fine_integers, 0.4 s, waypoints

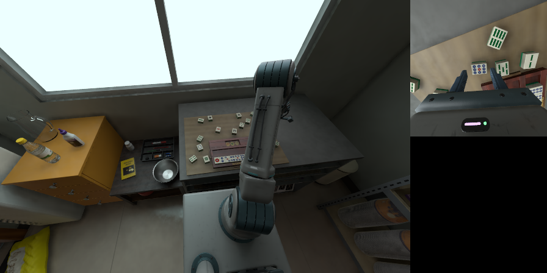R 499 -293 58, 0 1 -100, -98 22 0, 54. Base. Camera -2 142 735, 61 -7 -79, -11 -99 0
49858,-29337,5775,-19589,24455,93,5389,0,0,0

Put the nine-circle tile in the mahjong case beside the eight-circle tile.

49853,-29417,3821,-19593,24443,65,5689,-3,1,-1
